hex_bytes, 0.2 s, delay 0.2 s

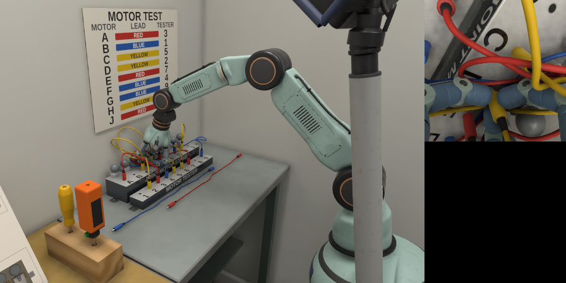R -201 514 1075, -27 95 13, -85 -30 43, 7, tips 0 -12 133, 9 5 130, -12 5 132. Base. Camera 587, 1 37 93, 100 -3 0

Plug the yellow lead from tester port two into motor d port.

8027EC81A800800800FFF8008008007F97FB7F38067F97F2800800800
